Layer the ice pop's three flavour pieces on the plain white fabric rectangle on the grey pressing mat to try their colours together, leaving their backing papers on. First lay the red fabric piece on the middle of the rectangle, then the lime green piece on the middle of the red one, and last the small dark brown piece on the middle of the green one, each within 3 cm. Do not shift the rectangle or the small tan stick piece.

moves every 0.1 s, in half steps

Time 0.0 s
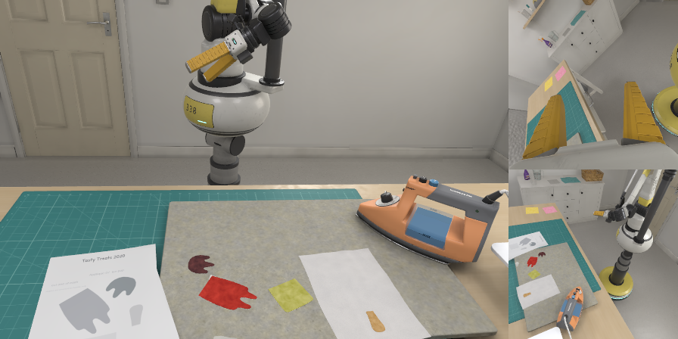C530 R464580524419559495525542587111e486466586

R500500500500500500460
R503502487497500497460
R507502467495502491460
R513504441491506484500
R518508416488506478460
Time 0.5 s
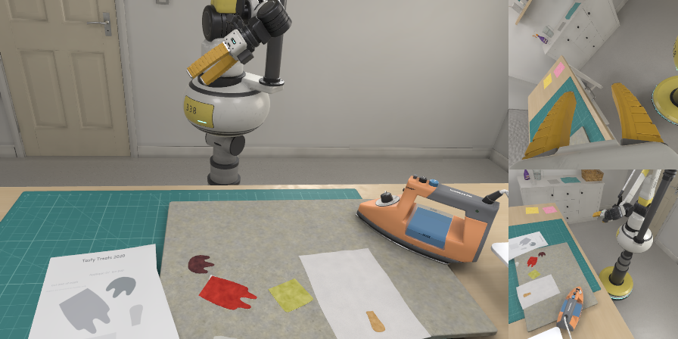C530 R466581515424565494531543585071e485466585

R522510401484506473460
R525510394482508472460
R524510390481508470461
R526510389481506470500
R526510389481506470500
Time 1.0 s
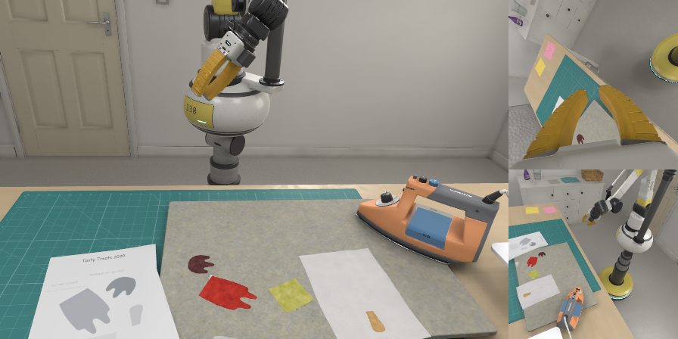C530 R472583487442581489549545575023e485468576

R524508392481506470500
R526508389481506470500
R526510389481508470500
R526510389479508470500
R525512387479508468500
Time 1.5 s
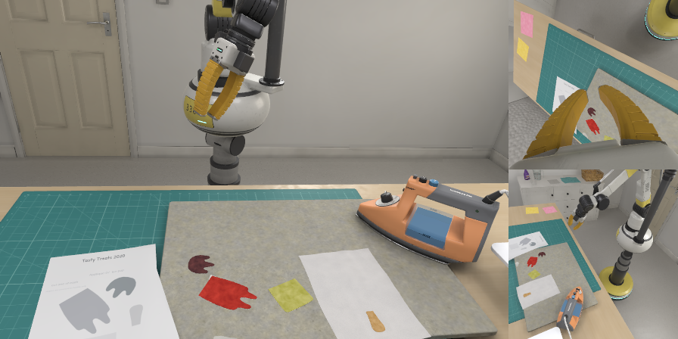C530 R478586458464591479565541564023e484473564

R525516387479506468500
R526520389481506468500
R527524393481508470500
R525530394479508468500
R523538396479508468500
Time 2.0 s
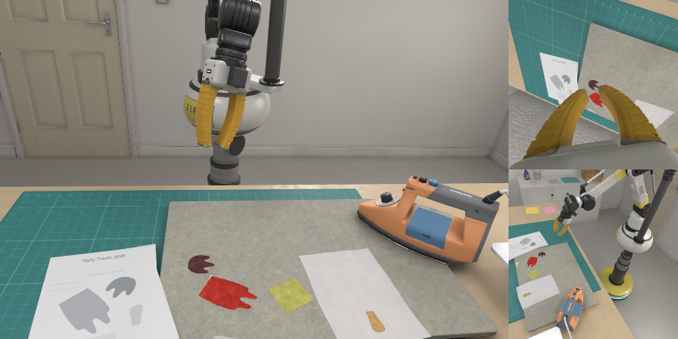C530 R485592430487593466580530552023e483482549

R523544396481508468500
R524548398481508470500
R524552400481508470500
R524554404481508468500
R522556405479508468500
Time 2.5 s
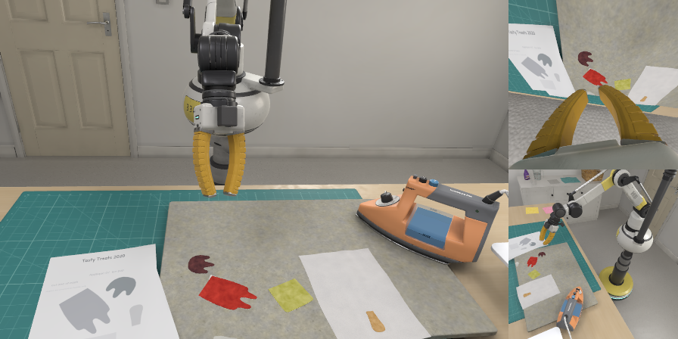C530 R490605404508588453590514542023e480498532

R521556409481506470500
R521554411482506472500
R517544427485506477500
R512532447489506482500
R509518471493502489500
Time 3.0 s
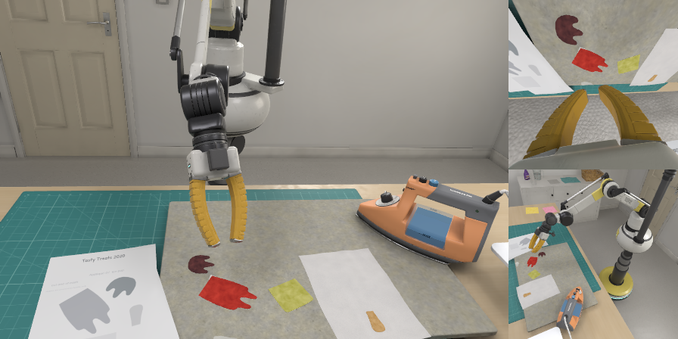C530 R494616385522578442593500536023e478517520

hold
R502502499498500499500
R502500499
R502500499
R502506499
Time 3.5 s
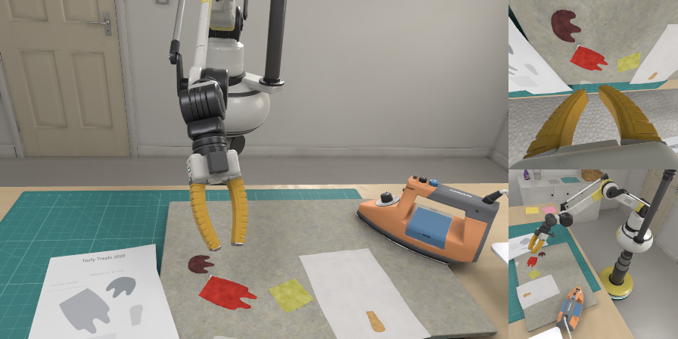C530 R495616384523577441593500536023e478518520

R500520500e500518500
R500536500e500534500
R500548500e499546498
R500548500e500546500
R500540500e500542500
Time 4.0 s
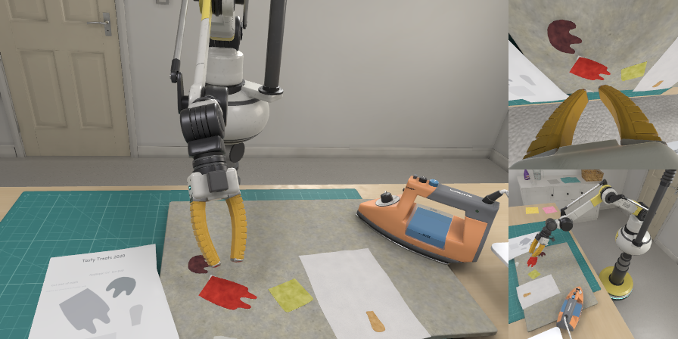C530 R495627385523577441593500536023e478527519

R500526500e501530504
hold
hold
hold
hold
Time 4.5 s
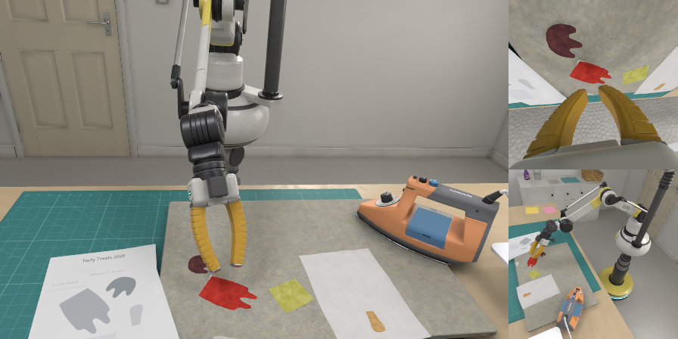C530 R495629385523577441593500536023e478530520

hold
R501518496
R504534491
R506546486
R505546488
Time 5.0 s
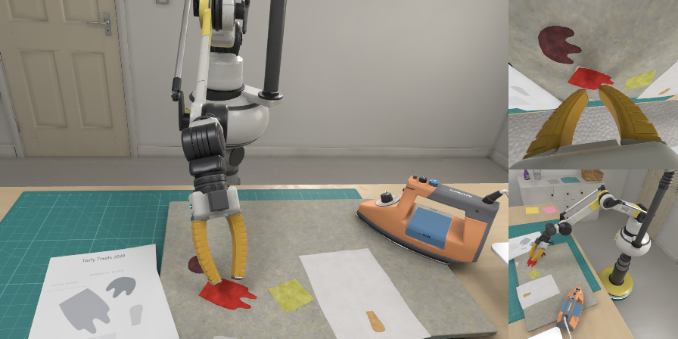C530 R496636382523577441593500536023e478536517

R502538491
R501528496
hold
R500504500
hold
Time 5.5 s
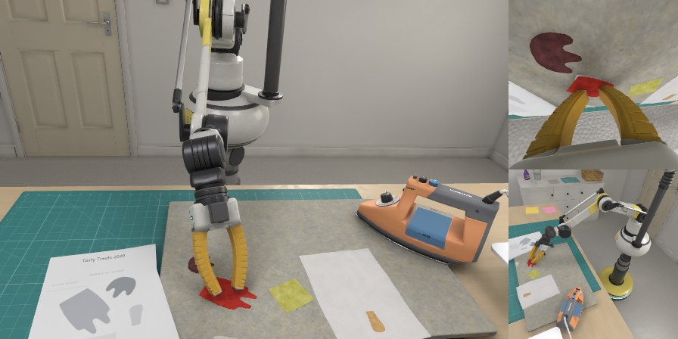C530 R496641382523577441593500536023e478541516

hold
R500506500
R500508500
hold
hold
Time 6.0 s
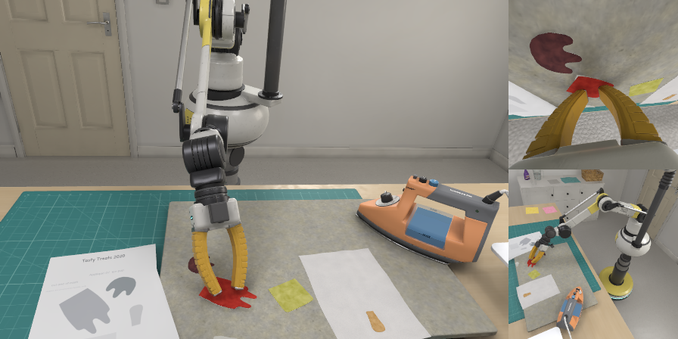C530 R496641382523577441593500536023e478541516

R499508498502500501490
R499508498502500501490
R500508500500500500490
hold
R499508498500500500492
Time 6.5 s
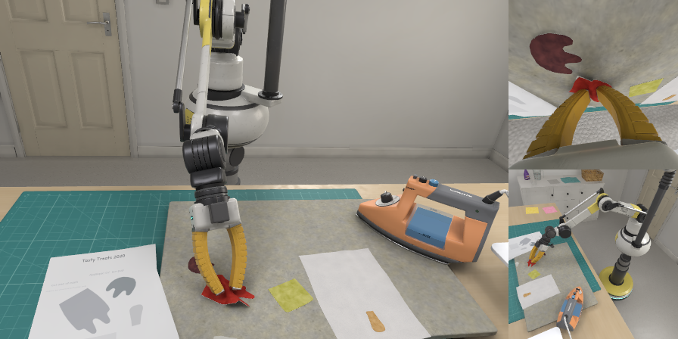C530 R496641382523577441593500536015e479541516

hold
hold
hold
hold
R499506498500500500497
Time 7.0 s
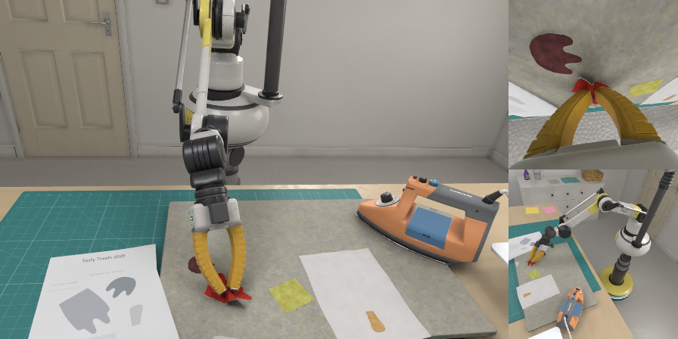C530 R496641382523577441593500536003e479541515

hold
R499506498500500500506
hold
hold
hold
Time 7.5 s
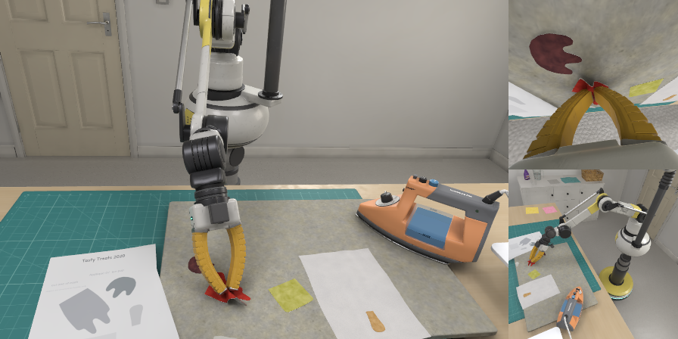C530 R496641382523577441593500536003e478541515

hold
hold
R501490498
R501474498
R508458500
R515450502
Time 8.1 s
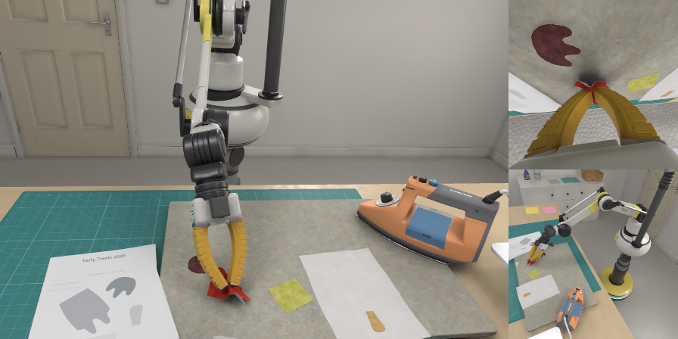C530 R497636382523577441593500536003e479538517

R523454502
R523464502
R515480502500500500500
R506492500
hold
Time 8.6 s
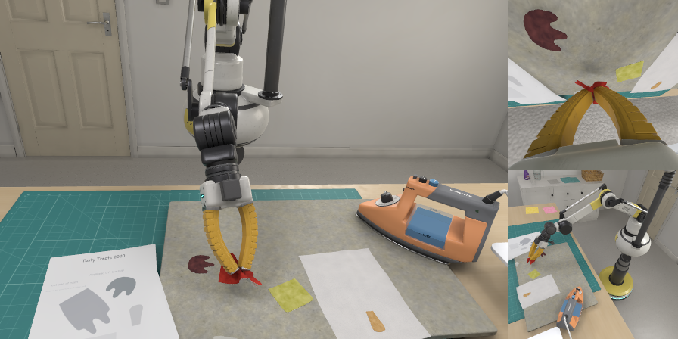C530 R501628382523578441593500536003e481533519

hold
R521498500
R546498502
R576496506
R593494508
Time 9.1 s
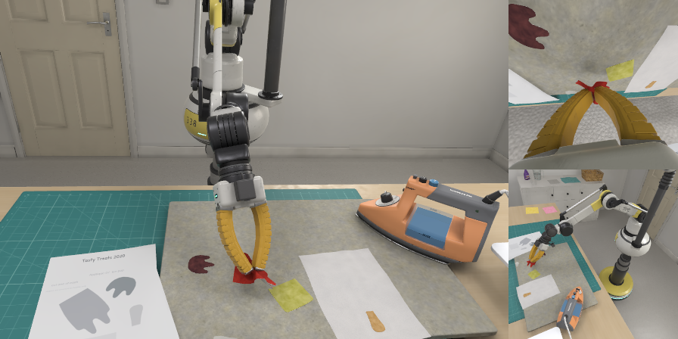C530 R510628382523578441593500536003e485533519

R608492508
R612494509
R614494508498500499500
R610494509
R612496509
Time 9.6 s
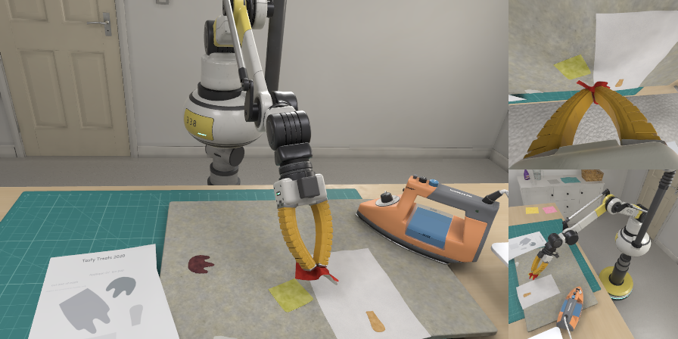C530 R538626385523577440593500536003e498534521

R606504508
R586526505
R557548505
R530556502
R513552501
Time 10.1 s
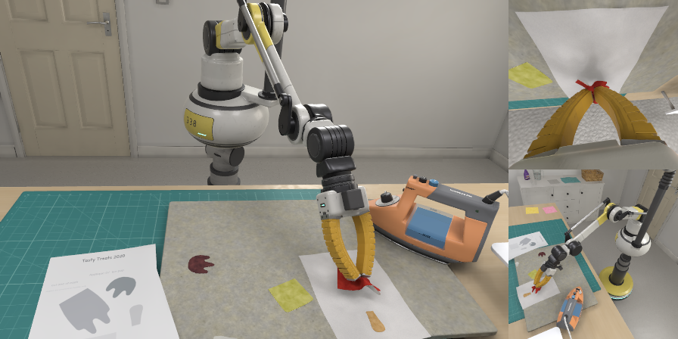C530 R558634386523577440593500536003e507544520

R502542499
R498532501
R498518501
hold
hold
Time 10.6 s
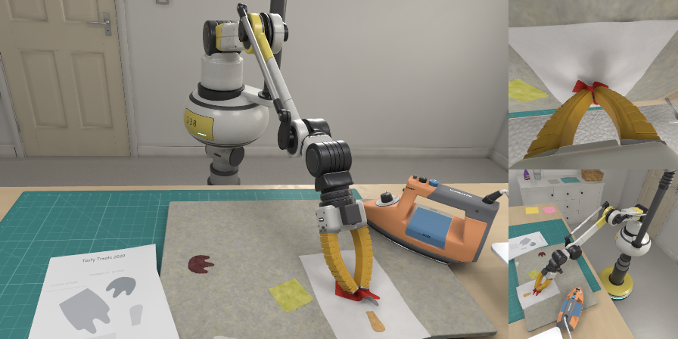C530 R558641386523577440593500536003e508549519

hold
R500502500500502500532
hold
R500500500500500500500
hold
R500502500
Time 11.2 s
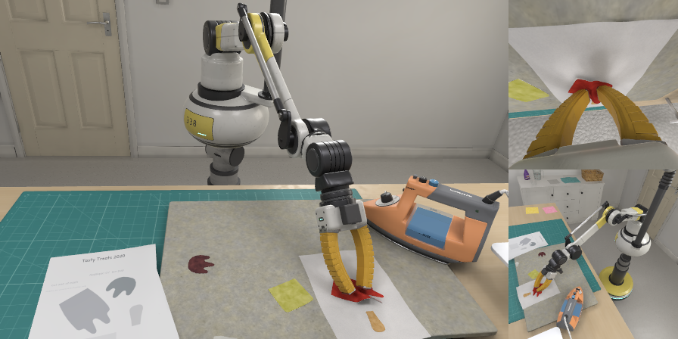C530 R558640386523577440594500535028e508549519

hold
hold
hold
R502486499
R499466498500500500490
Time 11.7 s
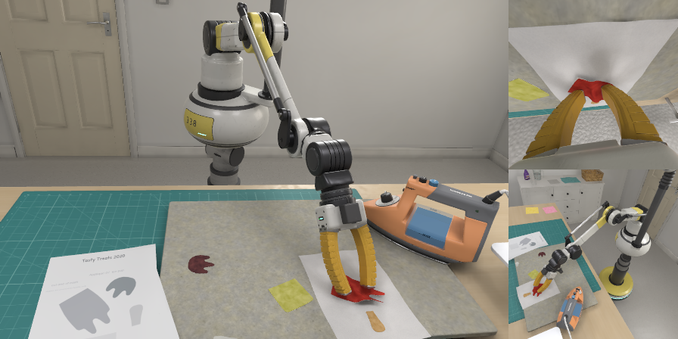C530 R558639386523577440594500535035e508548519

R492452500500502500486
R480448501500506500500
R465462501500516500500
R452480501500528500500
R442494501500534500500
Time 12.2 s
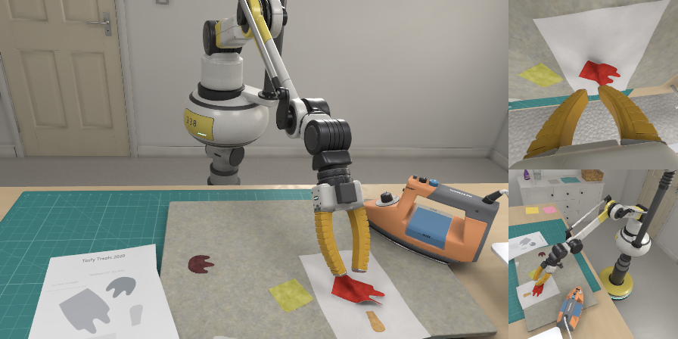C530 R551629386516577438597500525022e506539522

R434500501500536500500
R430502503501536502500
R432504502501534502500
R438504502501534502500
R442502501500532500500
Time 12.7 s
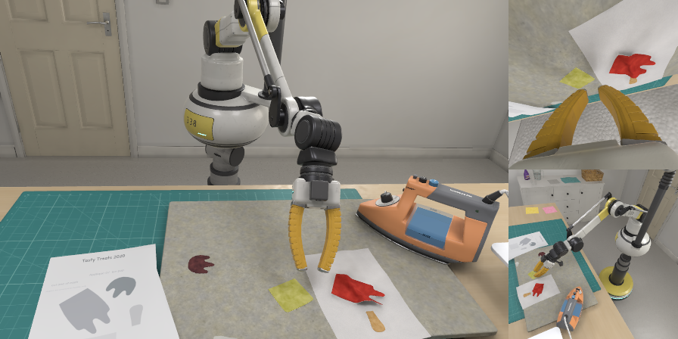C530 R534630387496577436600500493022e504536522

R457502503500524500500
R471502502501516502500
R485500500501508502500
R494500500
hold
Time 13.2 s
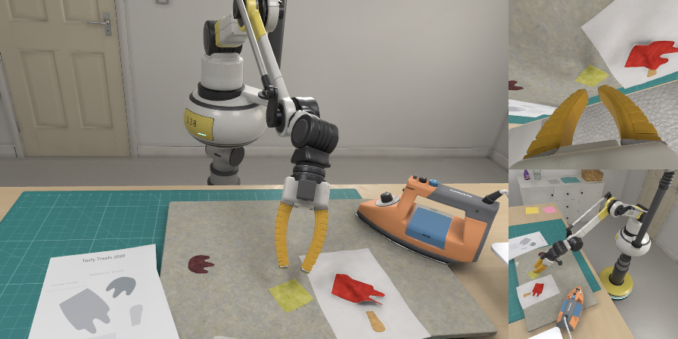C530 R527630387488577437598500481022e504536522

hold
hold
R497516490
R495532481
R493544475
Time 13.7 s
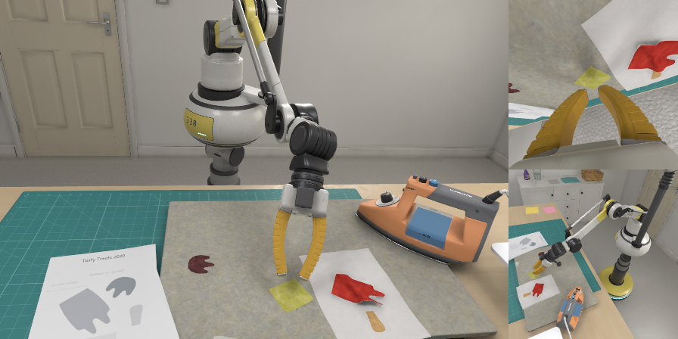C530 R526634385487577437598500481022e503539520

R494544477
R496536485
R498526492
R501514498
R500506500
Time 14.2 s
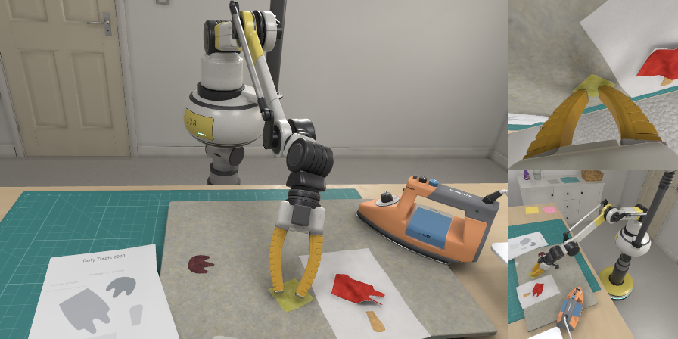C530 R525641382488577437598500481022e503548518

R499506498502500499490
R500506500502500499490
R500506500500500500490
hold
R502506499500500500491
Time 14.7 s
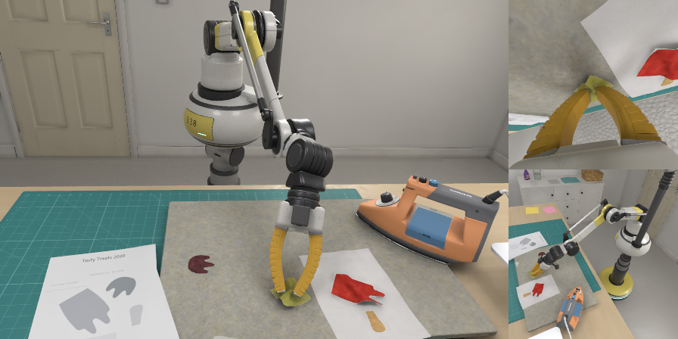C530 R525641382488577437598500481013e503548518

R502504499500500500493
hold
hold
hold
hold
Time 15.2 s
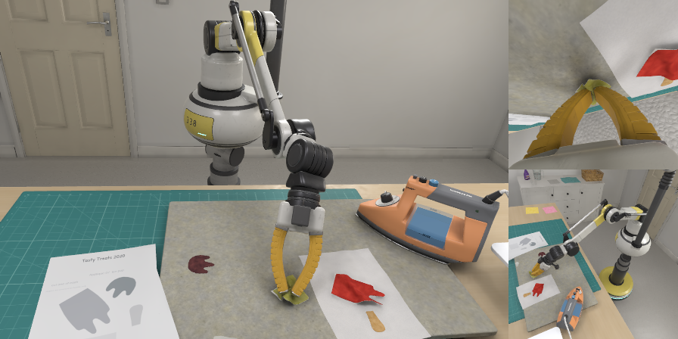C530 R525641382488577437598500481005e503548518

R499490498
R502476499
R508462500
R515456502
R521460502
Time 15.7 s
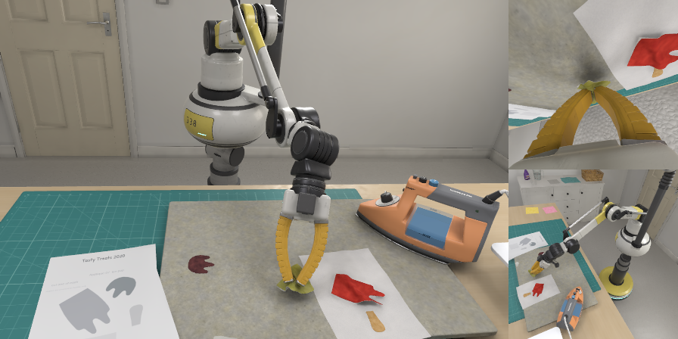C530 R527633382488577437598500481004e504544519

R524468504
R515482502
R506494500
hold
R500500500
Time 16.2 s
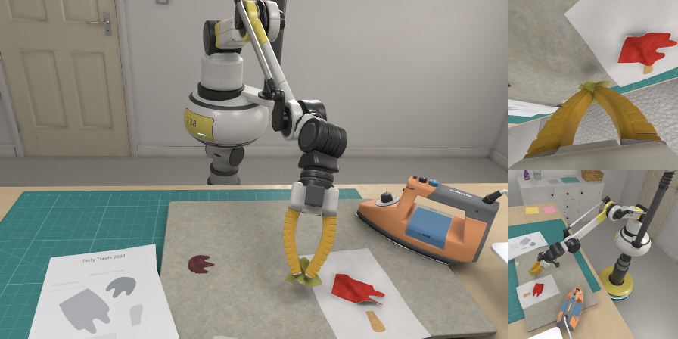C530 R530630382488577437598500481004e505542520

R502498499
R509498502500494500500
R521498502500488500500
R536496505500480500500
R549494505500472500500
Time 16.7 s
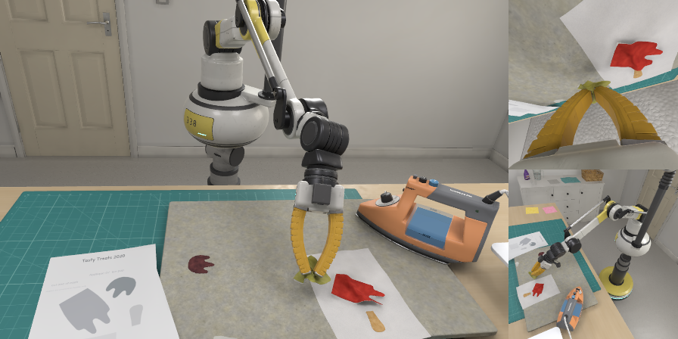C530 R536629383494577436600500491004e505541521

R555492506500468500500
R558492507500466500500
R558494507499464498500
R555496506499464498500
R547502504500466500500
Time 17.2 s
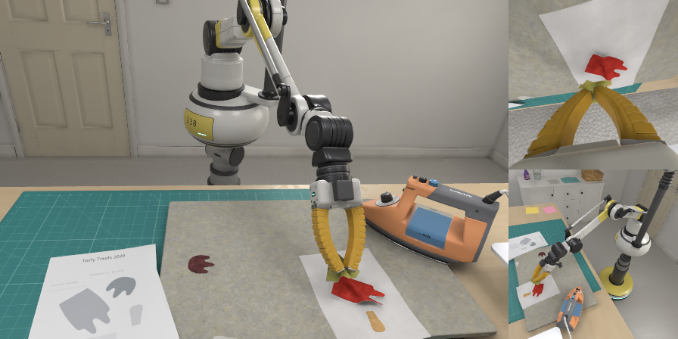C530 R550627384514577437597500522004e506539521

R542512503500468500500
R534528503499478498500
R528540503499488498500
R518544503
R509542502
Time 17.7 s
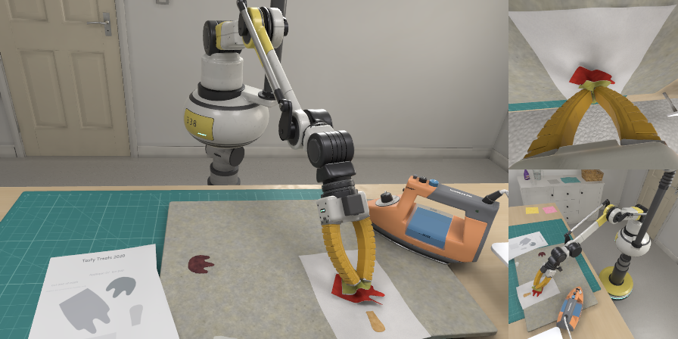C530 R558636385523576440593500536004e507546520

R501534502
R500526500
R500516500
hold
hold
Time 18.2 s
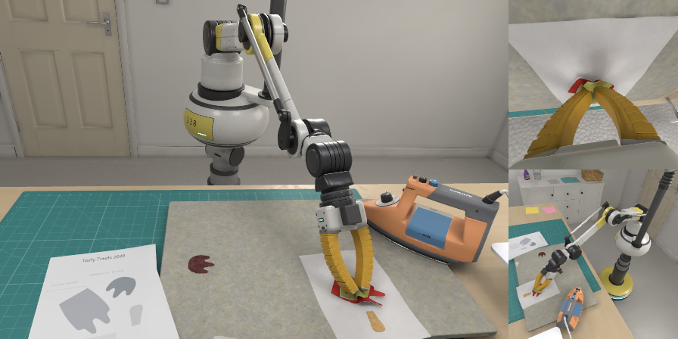C530 R558641385523576440593500536004e508549519

hold
R500502500500500500530
hold
hold
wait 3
R499502498
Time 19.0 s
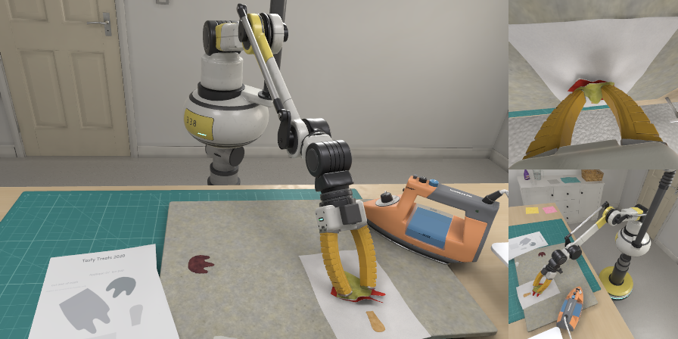C530 R558640385523576440593500536034e508549519

hold
hold
hold
hold
R500484500
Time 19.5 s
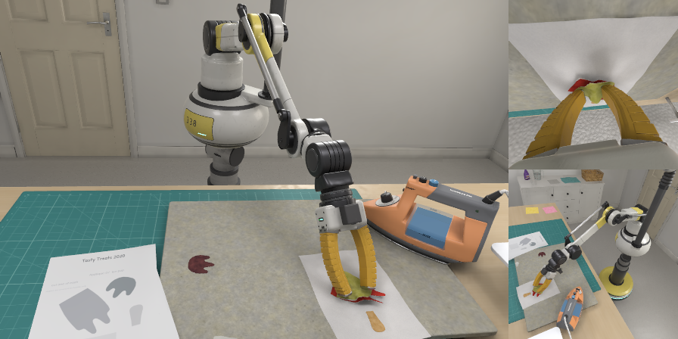C530 R558640385523576440593500536034e508549519

R498466501500500500490
R486450502500498500490
R471446506500494500482
R441464512501488502500
R418484518502480501500
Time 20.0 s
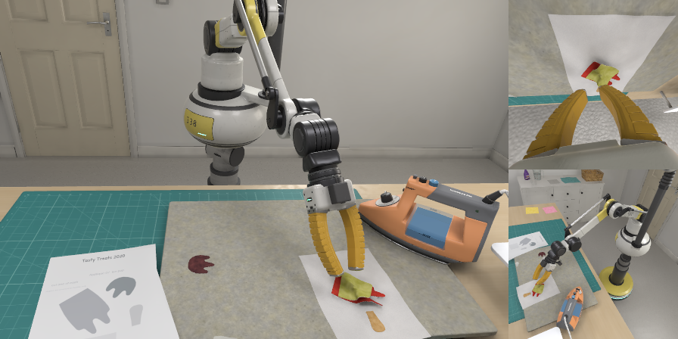C530 R549629387526577441591501541025e503538521

R404496520502476499500
R400500521502476499500
R397502524502476501500
R399502524502476501500
R396502522502476501500
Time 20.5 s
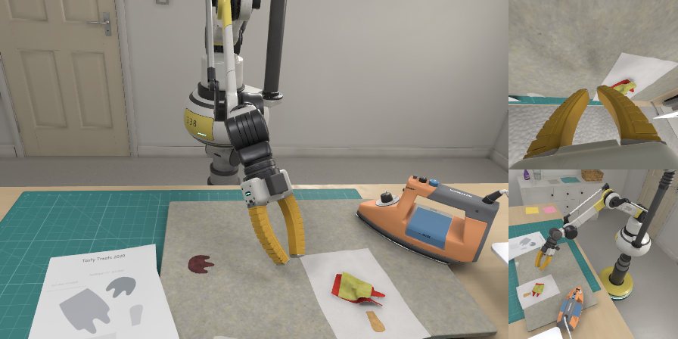C530 R523629393538578449580501560018e488529521

R400502521502476501500
R401502523502476501500
R399502524502476501500
R397502524502476501500
R398502522502476501500
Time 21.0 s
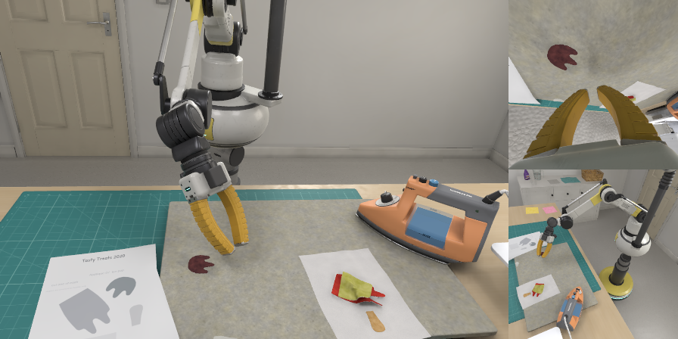C530 R496630400547578459565501576018e473528521

R404502520502478501500
R412502520502480501500
R436502516502484501500
R461502509502490501500
R480502503501494502500
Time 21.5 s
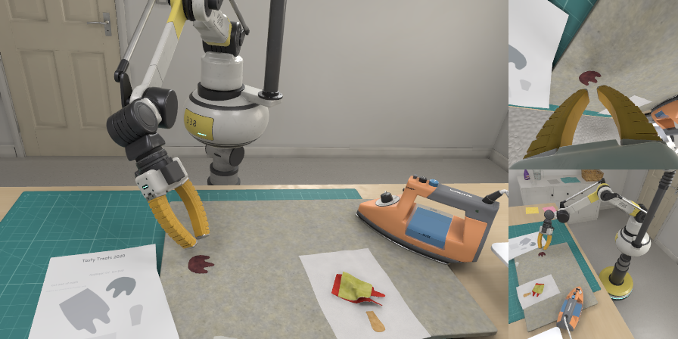C530 R479630403551579467554500584018e462531520

R490500503500498500500
R496500501
hold
hold
R500500500
R500502500
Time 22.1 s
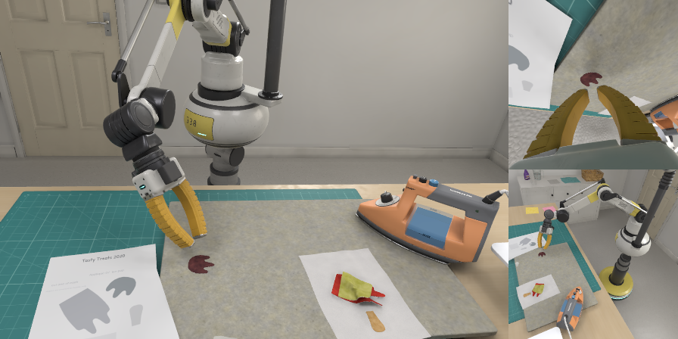C530 R478630404552579468553500585018e461531520

R507516494
R513532488
R519542485
R517542485
R512534491
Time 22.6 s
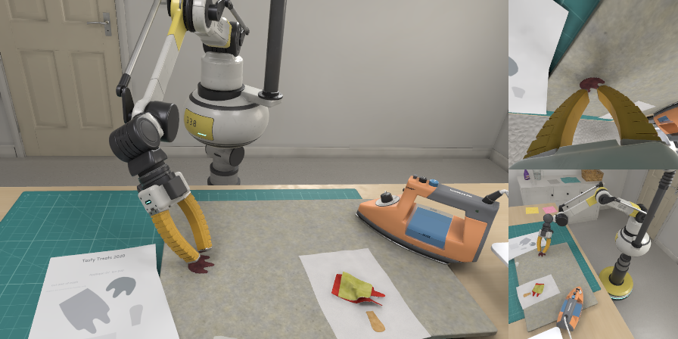C530 R481638401552579468553500585018e462538517

R505526495
hold
R500504500
R500506500500500500491
R500504500500500500491
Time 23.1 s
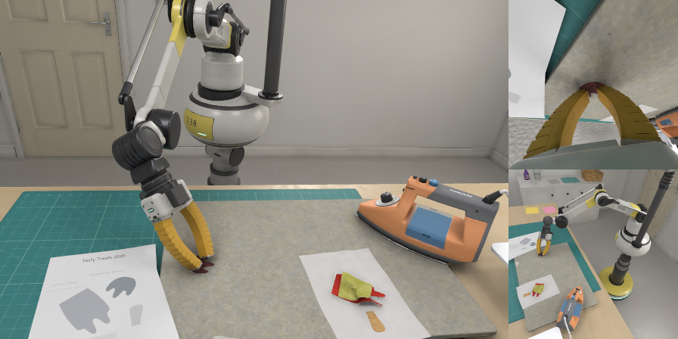C530 R482641400552579467553500585017e463541517

R500504500500500500491
R500504500501500502492
R500504500501500502497
R500504500500500500500
hold
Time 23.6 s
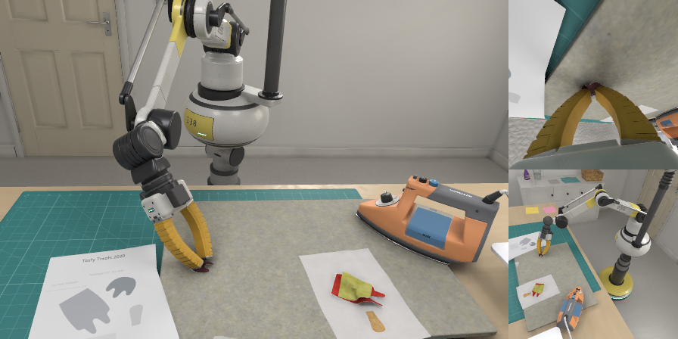C530 R482641400551579467553500585009e463541516

hold
hold
hold
hold
hold
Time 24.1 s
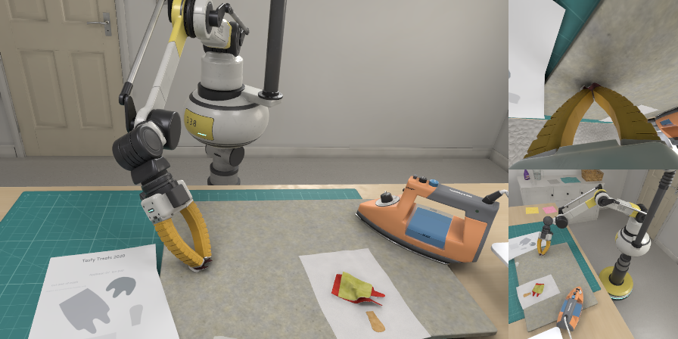C530 R482641400552579467553500585002e463541516

hold
hold
hold
hold
hold
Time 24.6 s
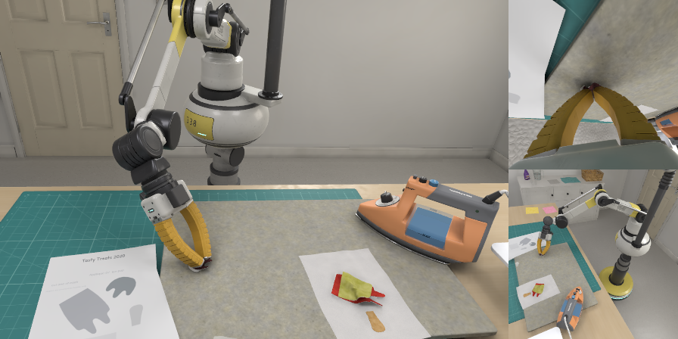C530 R482641400552579467553500585002e463541516

hold
hold
hold
hold
R499490498
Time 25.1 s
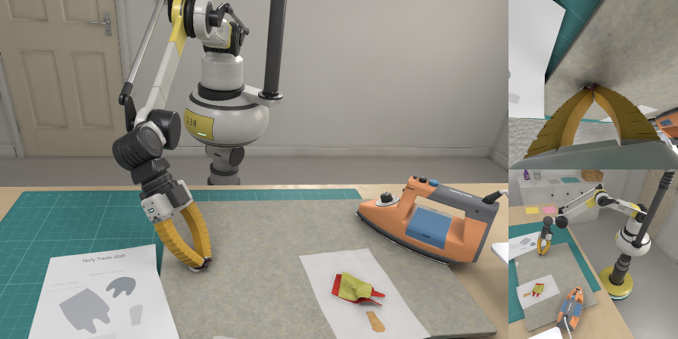C530 R482641400552579467553500585002e463541516

R499476498
R506462498
R514458498
R524464496
R526474495
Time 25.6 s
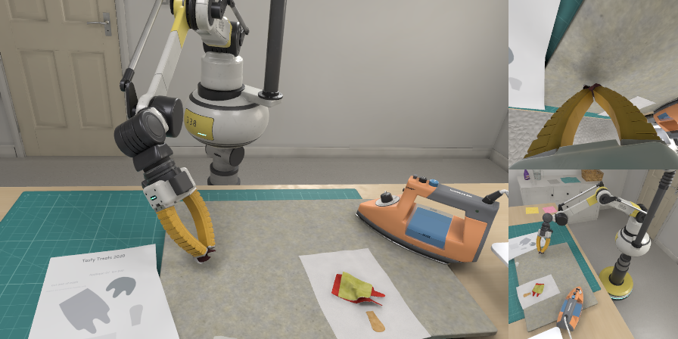C530 R485633400551579468553500585002e464536518

R518486497
hold
hold
hold
R518500497500504500500
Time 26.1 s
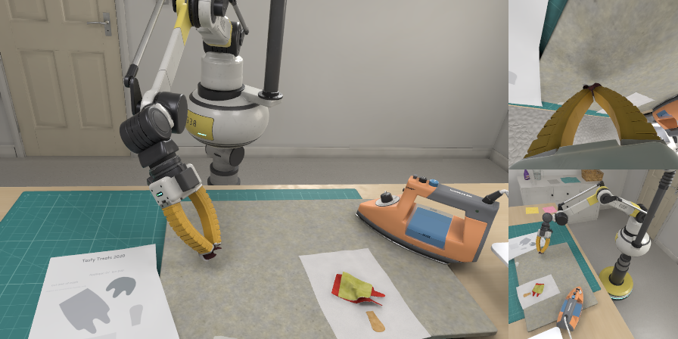C530 R487631399551579467553500584002e465535518

R540498493500510500500
R565496488500516500500
R583496484498522499500
R595496482498526499500
R603494482498526499500
